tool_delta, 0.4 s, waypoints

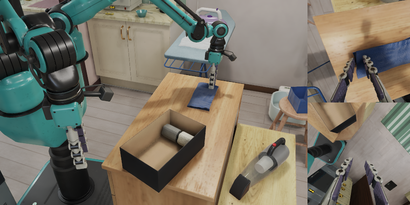R -185 457 459, 1 100 1, 13 1 -99, 40. L 253 693 1132, -6 99 -14, -37 -15 -92, 26. Camera 715, -2 57 82, 100 4 0

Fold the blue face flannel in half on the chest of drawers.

R500500500 L500508507499500500490
